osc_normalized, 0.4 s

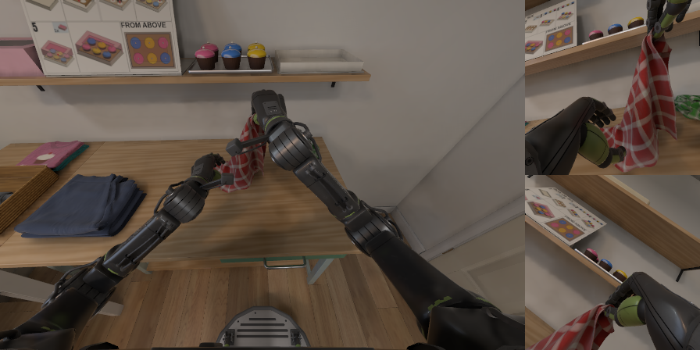R 573 20 1193, 77 20 -61, 59 16 79, 0, tips 15 40 125, 19 53 126, 5 51 127, -12 47 121, -28 49 109. L 518 131 1022, 56 -31 -77, -82 -34 -46, 50, tips 15 -15 124, 21 -79 126, 4 -79 125, -12 -80 122, -27 -82 109. Base. Head 0 46. Camera 104 2 1431, 70 0 -72, 0 -100 0

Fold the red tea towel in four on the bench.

[0.001, -0.003, -0.001, 0.000, 0.000, 0.000, 1.00, 0.000, 0.000, 0.000, 0.000, 0.000, 0.000, 0.000, 0.000, 0.000, 0.000, 0.000, 0.000, 0.000, 0.000, 0.000, -0.031, -0.267, -0.025, -0.203, -0.059, 0.282, -0.03, 0.000, 0.000, 0.000, 0.000, 0.000, 0.000, 0.000, 0.000, 0.000, 0.000, 0.000, 0.000, 0.000, 0.000, 0.000, 0.000, 0.000, 0.000, 0.000, 0.000]
